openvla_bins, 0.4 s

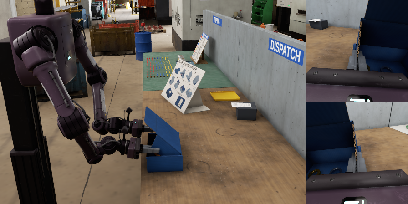R 16 207 1367, 99 10 1, -3 35 -94, 2. L 18 136 1567, 100 9 3, 0 32 -95, 2. Base. Camera 759, -4 -94 -34

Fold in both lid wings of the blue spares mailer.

128 131 129 127 130 123 1 128 130 129 129 131 123 0 128 128 128
